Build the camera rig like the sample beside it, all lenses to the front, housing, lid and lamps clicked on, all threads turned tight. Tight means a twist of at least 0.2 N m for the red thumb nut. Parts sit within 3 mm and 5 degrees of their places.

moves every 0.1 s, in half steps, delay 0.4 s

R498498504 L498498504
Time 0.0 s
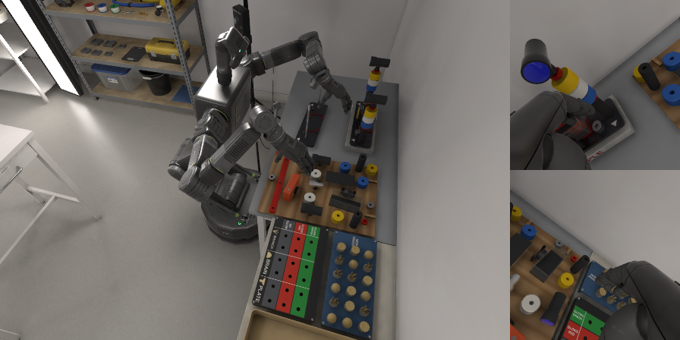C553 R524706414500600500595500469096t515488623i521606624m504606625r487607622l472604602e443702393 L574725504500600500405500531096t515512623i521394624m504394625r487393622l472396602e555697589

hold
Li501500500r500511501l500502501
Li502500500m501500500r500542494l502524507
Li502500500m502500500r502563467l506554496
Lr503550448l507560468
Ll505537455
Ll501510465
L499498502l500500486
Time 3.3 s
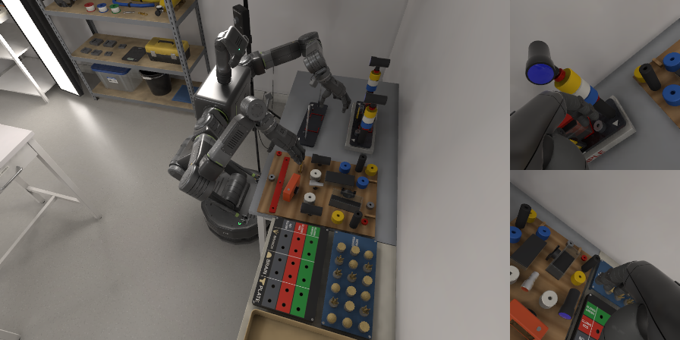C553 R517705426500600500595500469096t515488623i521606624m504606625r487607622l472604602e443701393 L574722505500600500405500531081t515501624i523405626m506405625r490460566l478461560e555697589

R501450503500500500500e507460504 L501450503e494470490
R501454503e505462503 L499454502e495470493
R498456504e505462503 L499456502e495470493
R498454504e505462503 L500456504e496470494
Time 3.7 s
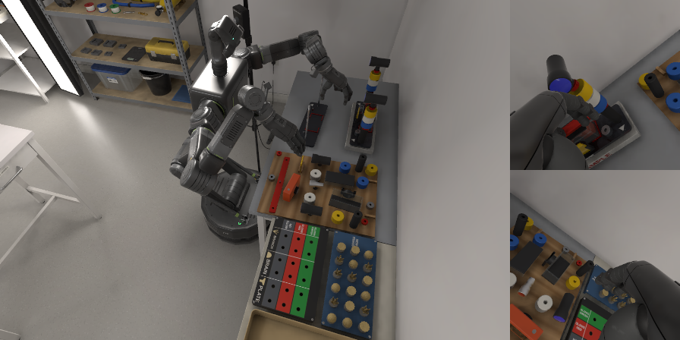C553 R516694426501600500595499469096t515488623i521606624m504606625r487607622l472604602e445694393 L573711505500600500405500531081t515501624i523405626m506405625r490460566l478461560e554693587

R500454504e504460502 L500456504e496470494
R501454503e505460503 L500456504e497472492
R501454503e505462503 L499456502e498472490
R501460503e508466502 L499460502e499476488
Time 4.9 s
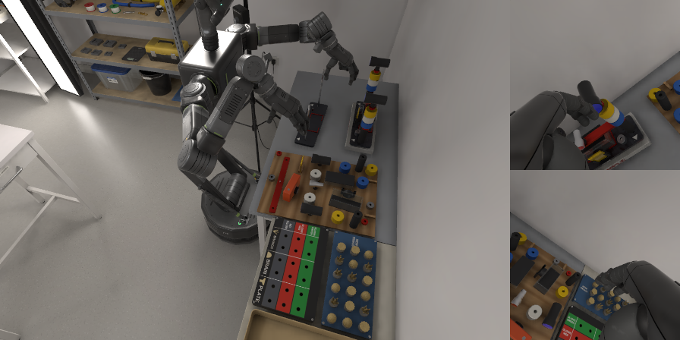C553 R517670426501600500595499469096t515488623i521606624m504606625r487607622l472604602e448672394 L574687505500600500405500531081t515501624i523405626m506405625r490460566l478461560e552678582

B500499499
B501494493
B501486482
R496498498 B502477469
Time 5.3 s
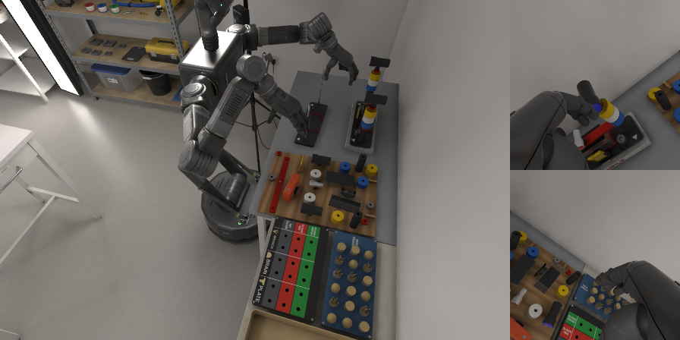C553 R517670426500600500595500469096t515488623i521606624m504606625r487607622l472604602e449673395 L574687505500600500405500531081t515501624i523405626m506405625r490460566l478461560e552679581

B502469458
B503461448
B503453439
B503448432
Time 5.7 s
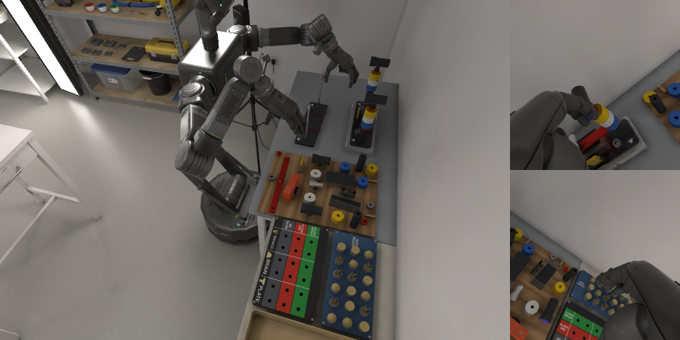C553 R514670422500600499594500466096t515488623i521606624m504606625r487607622l472604602e446673392 L573687499500600499406500534081t515501624i523405626m506405625r490460566l478461560e553679576

B502444426
B502441421
B502439419
B502440420
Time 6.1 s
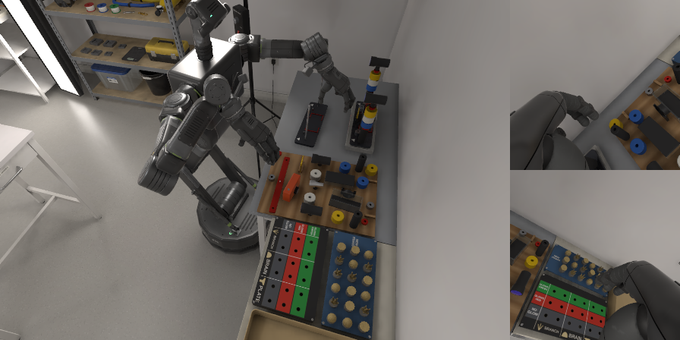C553 R491670395500600500587500451096t515488623i521606624m504606625r487607622l472604602e422673379 L561687462500600500413500549081t515501624i523405626m506405625r490460566l478461560e554678546

B502440421
B503443425
B503446429
B503451435
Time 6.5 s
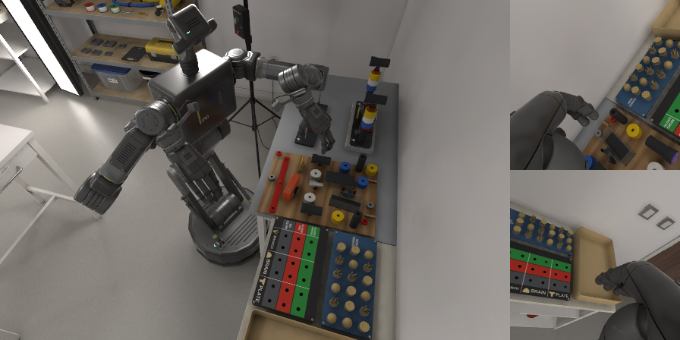C553 R451670366500600500574500433096t515488623i521606624m504606625r487607622l472604602e382673366 L535687415500600500426500567081t515501624i523405626m506405625r490460566l478461560e548678499

B502458444
B502465454
B502473464
B502482475
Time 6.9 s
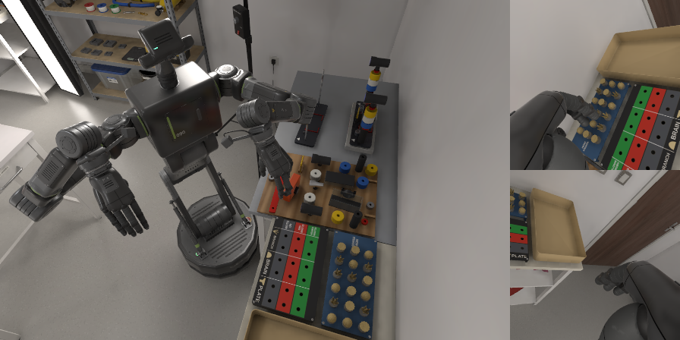C553 R408670347500600500558500418096t515488623i521606624m504606625r487607622l472604602e340673362 L501687376500600500442500582081t515501624i523405626m506405625r490460566l478461560e532678455

B501491487
hold
hold
hold
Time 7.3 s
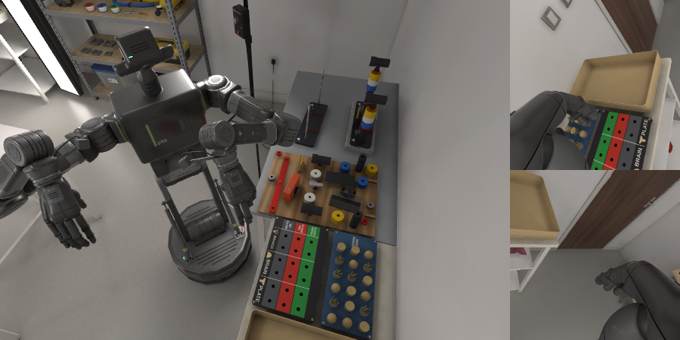C553 R382670341500600500547500412096t515488623i521606624m504606625r487607622l472604602e314672364 L477687358500600500453500588081t515501624i523405626m506405625r490460566l478461560e516679430

hold
hold
hold
hold
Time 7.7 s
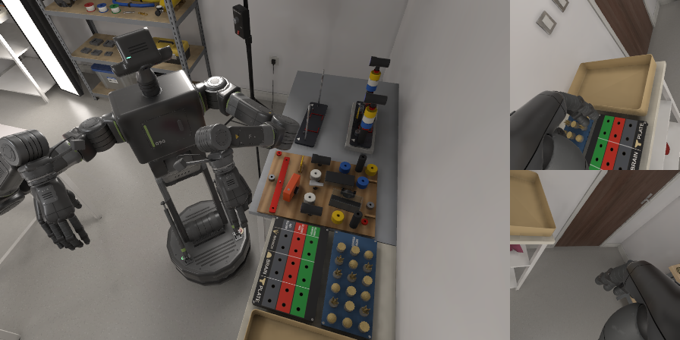C553 R380670341500600500546500411096t515488623i521606624m504606625r487607622l472604602e310672365 L476687357500600500454500589081t515501624i523405626m506405625r490460566l478461560e514679426

hold
L504494504
L503478504e501478503
L504462506e505456509
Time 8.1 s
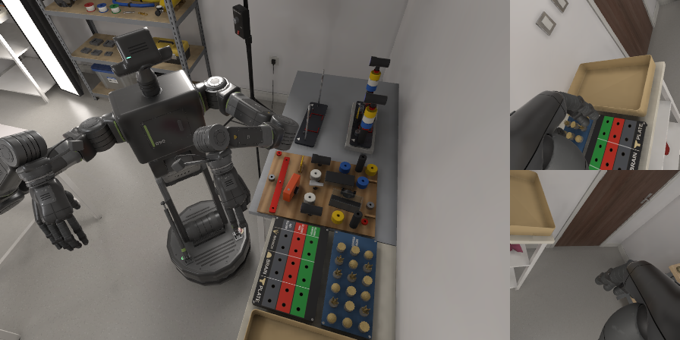C553 R379670340500600500546500411096t515488623i521606624m504606625r487607622l472604602e309673366 L474687356500600500454500589081t515501624i523405626m506405625r490460566l478461560e513678426

L519464512e517454524
R498498504 L541482520500498500500t500496500i500501500m500503500e530464539
L569508532t500490500i500507500m500508500e548482562
L587532541500498500500t500487500i500511500m500512500e558510576
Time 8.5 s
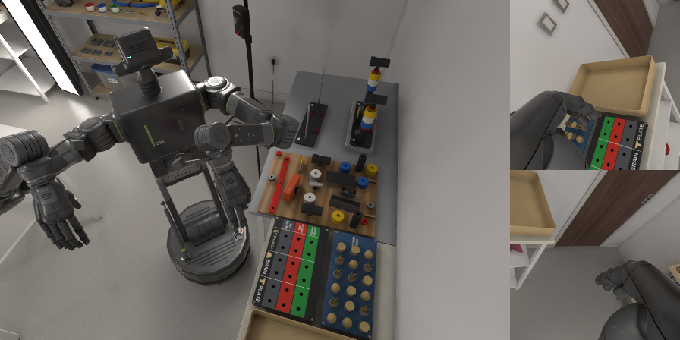C553 R380670340500600500546500411096t515488623i521606624m504606625r487607622l472604602e309673365 L475684356500600500454500589081t515501624i523405626m506405625r490460566l478461560e513677426

L597546543499496502500t500487500i500510500m500512500e557530579
L595552543t500495500i500510500m501506500e549538578
L595552543500496500500t500497500i500504500m501505500
L592550543t500497500i500504500m500504500
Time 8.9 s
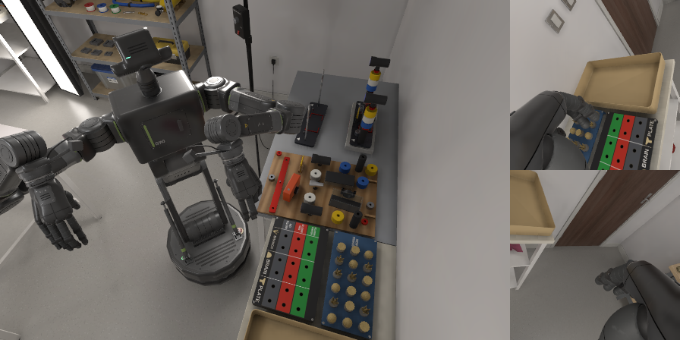C553 R379670340500600500546500411096t515488623i521606624m504606625r487607622l472604602e309673366 L485683361500600500453500588069t515495624i523410626m506411625r490460566l478461560e519669434

L594550544t500496500r500500499
L595552543500496500500t501484498i500509499m500508498r500500497l500500498
L595552543t500498500i500502500m500502500r499500500l501500500
L595552543500496500500t500504501i500499500m500498501r500500501
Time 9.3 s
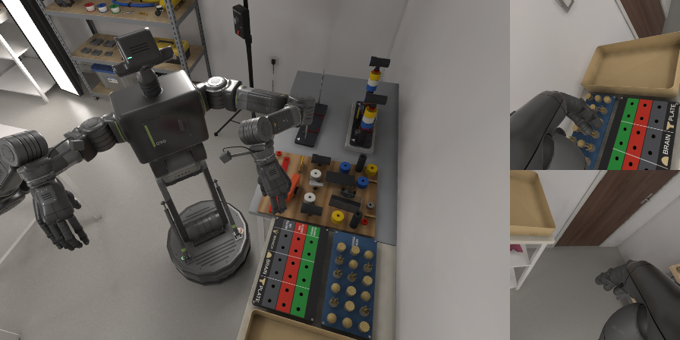C553 R380670340500600500546500411096t515488623i521606624m504606625r487607622l472604602e309673366 L505694369500600500451500587051t515486624i523420626m507420625r490460566l478461560e530676451

L595550543t499508501m500496501l500500501
L593550542500496500500
L593550542
L593552542499496497500
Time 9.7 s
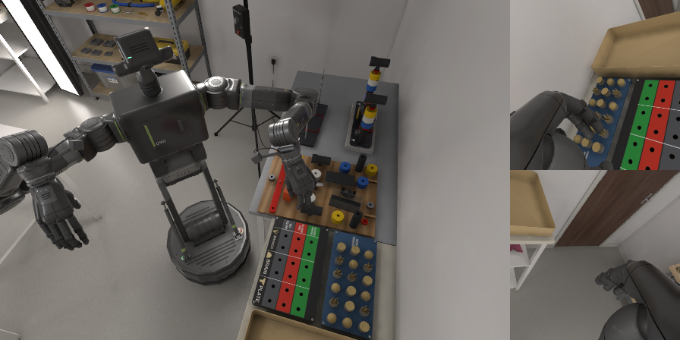C553 R380670340500600500546500411096t515488623i521606624m504606625r487607622l472604602e309673366 L525705378499600500449500586037t515478624i523425625m506426625r490460565l479461559e535684468

L595552543499496497500
L593552542500496500500
L593550542
L591550541500496500500
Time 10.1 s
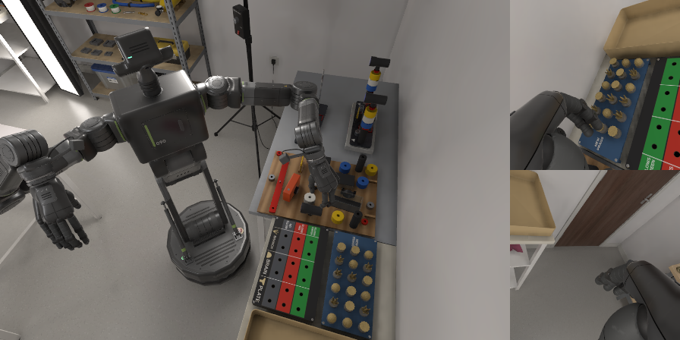C553 R380670340500600500546500411096t515488623i521606624m504606625r487607622l472604602e309673366 L545716386499600500448500585046t515484624i523423626m506423625r490460566l478461560e537688482

L591550541
L593550542499496497500
L591550541e499506502
L593552542500496500500e499506493
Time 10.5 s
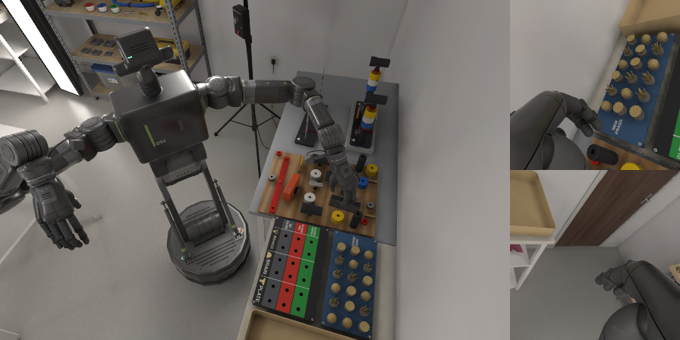C553 R380670341500600500546500411096t515488623i521606624m504606625r487607622l472604602e309673366 L565728395499600500446499584046t515484624i523423626m506423625r490460566l478461560e536690491

L591552541
L591556541500496500500
L582556536
L570558530499498497500
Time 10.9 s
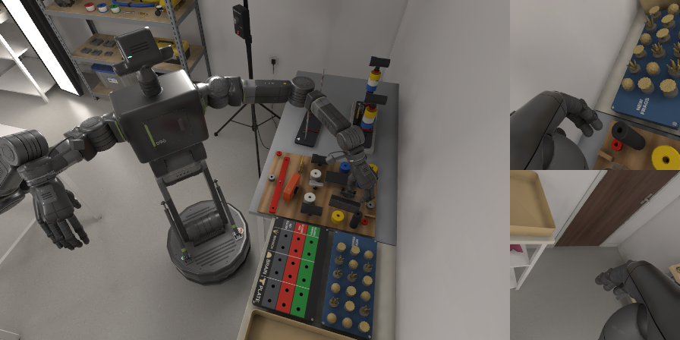C553 R380670341500600500546500411096t515488623i521606624m504606625r487607622l472604602e309673366 L585739403500600500444500583046t515484624i523423626m506423625r490460566l478461560e536692493

L544562519
L518558509501498498500
L504534502
hold
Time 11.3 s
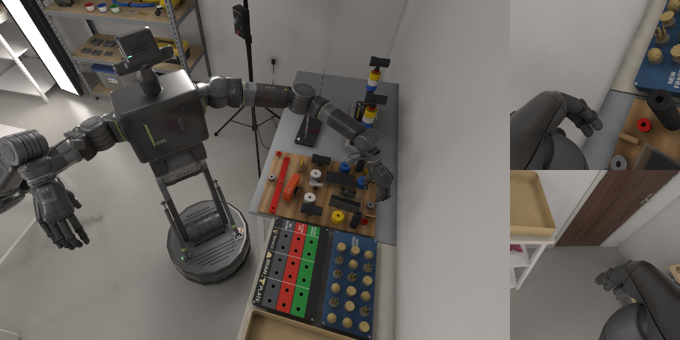C553 R380670341500600500546500411096t515488623i521606624m504606625r487607622l472604602e309673366 L603751411499600500442499581046t515484624i523423626m506423625r490460566l478461560e536695487

hold
hold
hold
hold
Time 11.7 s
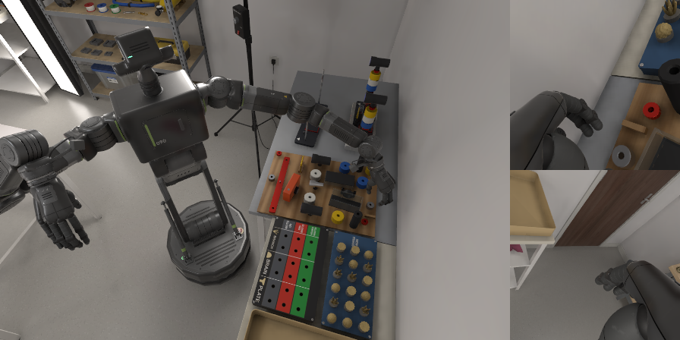C553 R380670340500600500546500411096t515488623i521606624m504606625r487607622l472604602e309673366 L608761413499600500441500581046t515484624i523423626m506423625r490460566l478461560e535701480

L496498500
L495496497
hold
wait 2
L497510501
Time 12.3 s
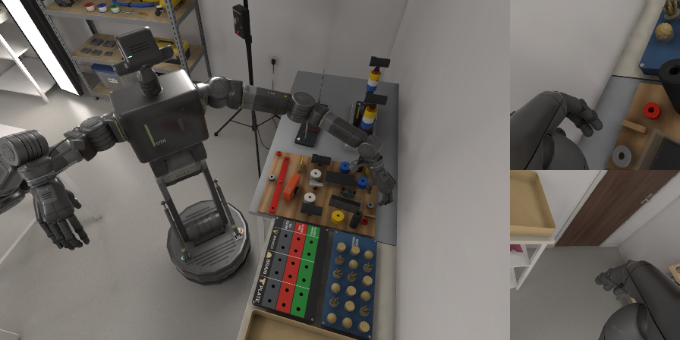C553 R380670341500600500546500411096t515488623i521606624m504606625r487607622l472604602e309673366 L608761413500600500441500581046t515484624i523423626m506423625r490460566l478461560e535701481

L498524499
L496536498
L496542498
L496542500
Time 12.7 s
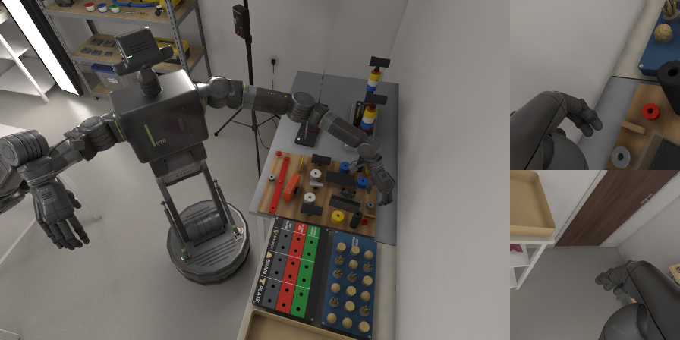C553 R380670341500600500546500411096t515488623i521606624m504606625r487607622l472604602e309673366 L607761413500600500441500581046t515484624i523423626m506423625r490460566l478461560e535700481

L497540501
L499530502
L499520502
L497510501
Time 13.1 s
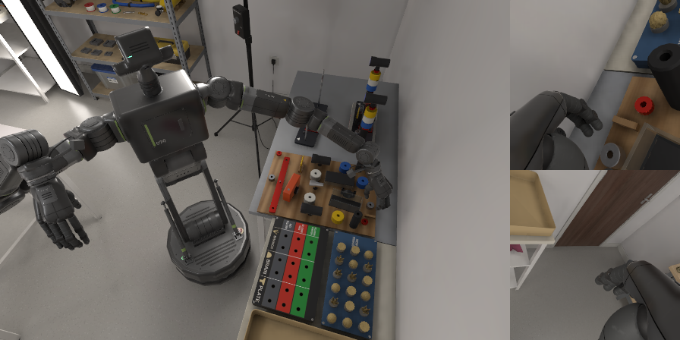C553 R380670341500600500546500411096t515488623i521606624m504606625r487607622l472604602e309673366 L607769412500600500441500581046t515484624i523423626m506423625r490460566l478461560e534704478

hold
hold
hold
Lt500493500i500505500m500505500
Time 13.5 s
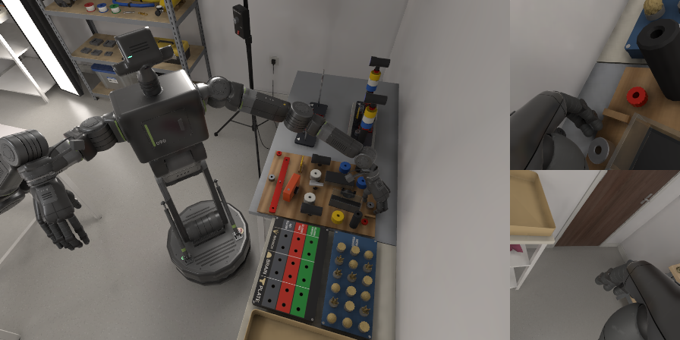C553 R380670341500600500546500411096t515488623i521606624m504606625r487607622l472604602e309673366 L607776412500600500441500581046t515484624i523423626m506423625r490460566l478461560e532707474

hold
Lt500494500i500506500m500505500
Lt500495500i500506500m500505500
Lt500496500i500506500m500505500
Lt500496500i500506500m500505500
Lt500501500i500506500m500505500
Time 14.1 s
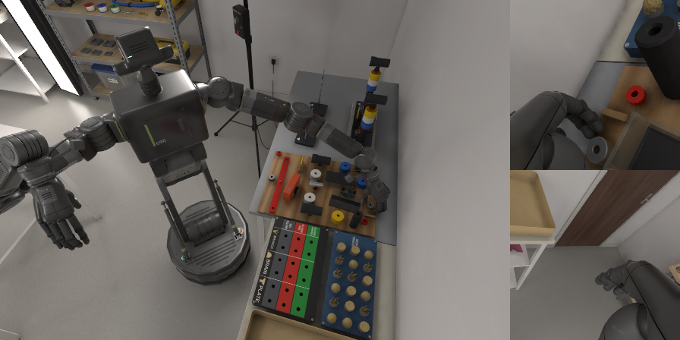C553 R380670341500600500546500411096t515488623i521606624m504606625r487607622l472604602e309673366 L607776412500600500441500581038t515479625i523426626m506426625r490460566l478461560e532708474

Li500506500m500505500
Li500501500m500505500
Lm500506500
Lt501493499i500504499m500502499
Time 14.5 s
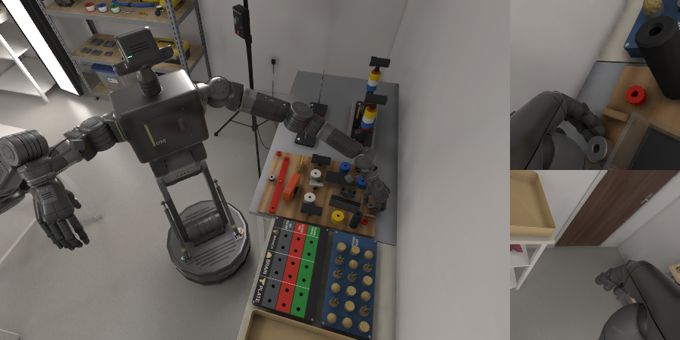C553 R380670341500600500546500411096t515488623i521606624m504606625r487607622l472604602e309673366 L607776412500600500441500581027t515475625i523434626m506432625r490460566l478461560e532708474

Lt501482496i499510497m500506497r500500498l501500498
Lt502472491i498514495m499510494r500500497
Lm499511495r500500497l501500497
Lt502480494i498510497m499509496r500500497
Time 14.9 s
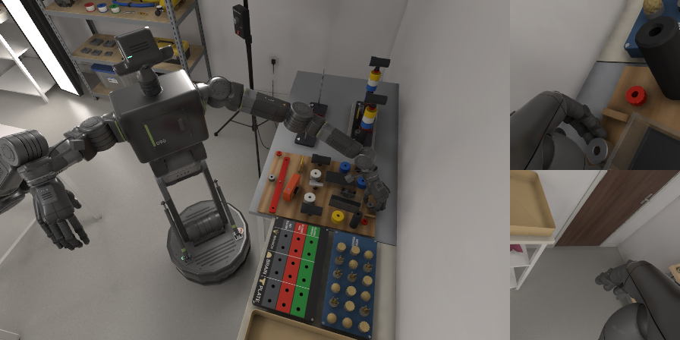C553 R380670341500600500546500411096t515488623i521606624m504606625r487607622l472604602e309673366 L607776412500600500441500581025t515477625i524436626m506437626r490460566l478461560e532708474

Lr500500497l501500497
Lm500509496r500500497
Lr500500497l500500498
Lt501480494r500500497l500500498
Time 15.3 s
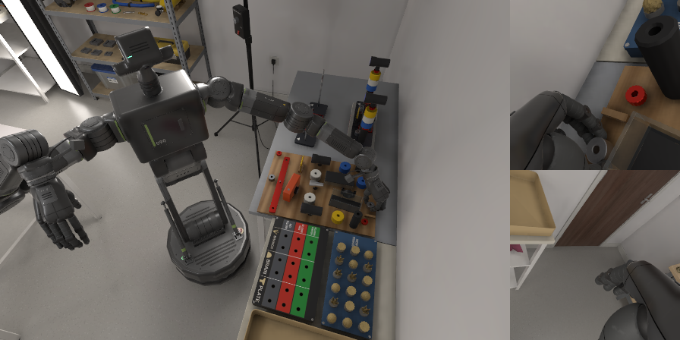C553 R380670341500600500546500411096t515488623i521606624m504606625r487607622l472604602e309673366 L607776412500600500441500581020t515474624i524439625m506438625r490460563l479461557e532708474

hold
Lr499499498l500499498
hold
L498486499
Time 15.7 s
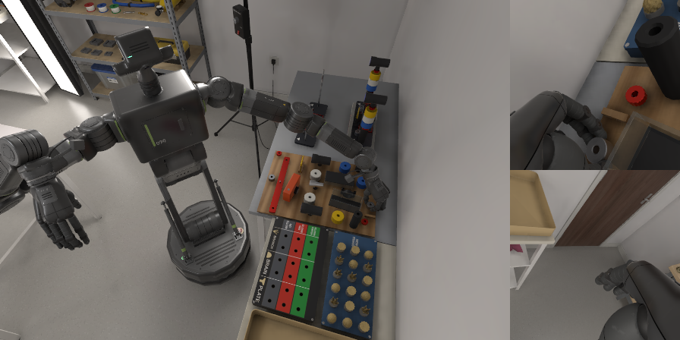C553 R380670341500600500546500411096t515488623i521606624m504606625r487607622l472604602e309673366 L607776412500600500441500581021t515474624i524439625m506437625r491460560l479461554e532708474

L497466501r500499499l500499499
L499440502
L499416502t501479494i498511496m500510496r500498499l500499499e514458534
L497398501498502499500t502477492i498513495m500511495e517452533
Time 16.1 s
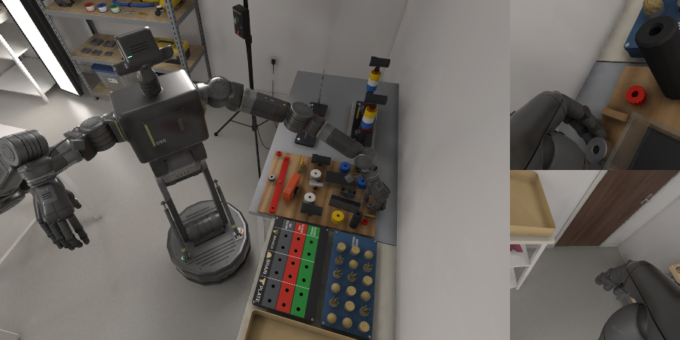C553 R380670341500600500546500411096t515488623i521606624m504606625r487607622l472604602e309673366 L607776412500600500441500581021t515474624i524439625m506437625r490460557l479460552e532708474

L496392503t502474491i498514495m500513494
L497390501500500500500t502472491i498514495
L497390501
L497392501
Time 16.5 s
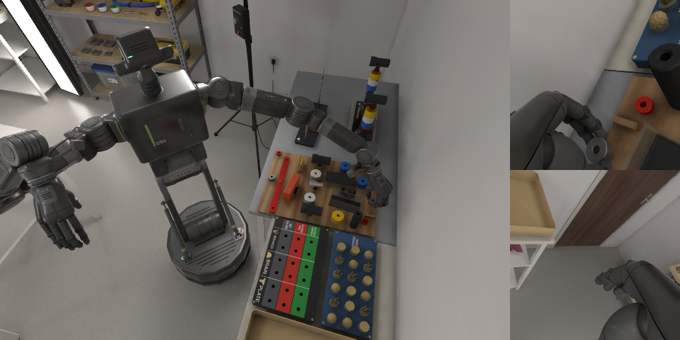C553 R380670340500600500546500411096t515488623i521606624m504606625r487607622l472604602e309673366 L607766412500600500441500581021t515474624i524439625m506437625r490458556l478459551e534702479

L497390501
L498390499
L497390501
L497392501
